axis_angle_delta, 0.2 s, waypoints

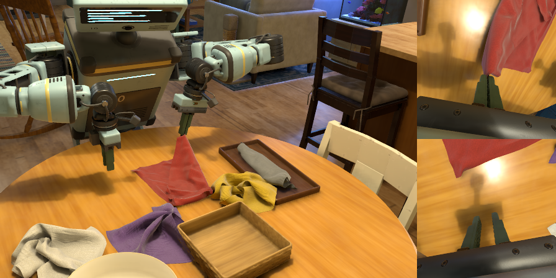R 427 -173 77, 1 0 -100, 100 0 1, 22. L 370 102 101, 0 -25 -97, 11 -96 25, 2. Base. Camera 1450 -469 717, -75 47 -47, 51 86 5

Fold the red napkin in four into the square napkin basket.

right position: -1.1 3.5 -1.1; rotation: 0.85 0.45 0.28 0.1
left position: 0.2 1.7 -0.6; rotation: -0.34 0.25 0.91 7.8; gripper: 0.4
base: 0.0 0.0 0.0
